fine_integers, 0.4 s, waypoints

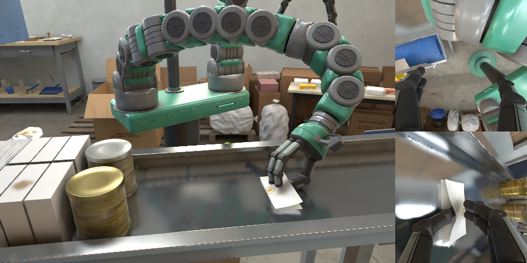R 727 -147 25, 3 -75 -66, -32 -63 71, 9, tips 0 -14 145, 12 12 147, -12 12 146. L 519 124 336, 0 0 -100, -67 -74 0, 126, tips 0 75 145, 12 -74 147, -12 -74 147. Camera 1075 -569 374, -78 48 -40, 53 85 -2
72717,-14699,2481,22724,-3593,1996,941,0,-1403,14544,1152,1247,14655,-1151,1249,14645,51891,12352,33614,-29307,11313,2,12610,0,7515,14544,1151,-7410,14652,-1151,-7410,14652

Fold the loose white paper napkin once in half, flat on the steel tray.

73241,-13400,3774,22957,-3748,2073,1588,0,-1750,14597,1151,1640,14716,-1152,1626,14704,51886,12367,33611,-29309,11311,2,12610,0,7515,14544,1151,-7410,14652,-1151,-7410,14652
